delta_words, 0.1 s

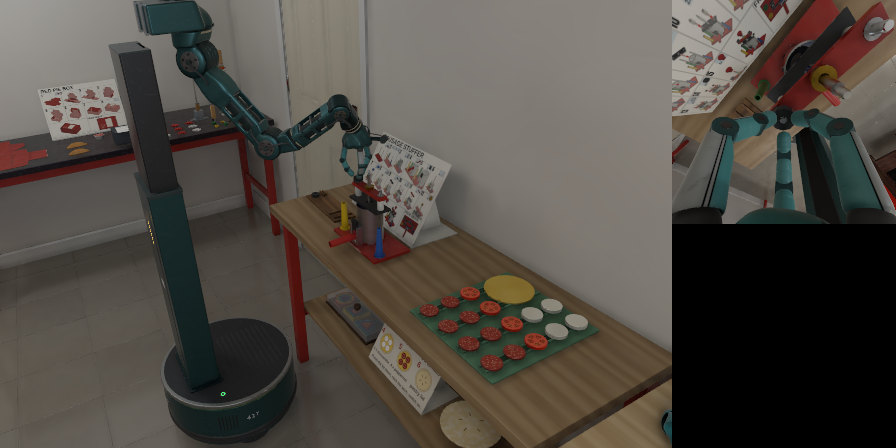R 39 671 1648, 0 100 -1, -74 -1 -67, 22, tips 0 -19 152, 16 9 152, -17 10 153. Base. Camera 906, -2 46 89, 100 5 0

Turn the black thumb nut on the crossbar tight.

R right 2 tipaway 1 ccw 26t500500500i500500501m500500500 B500500500
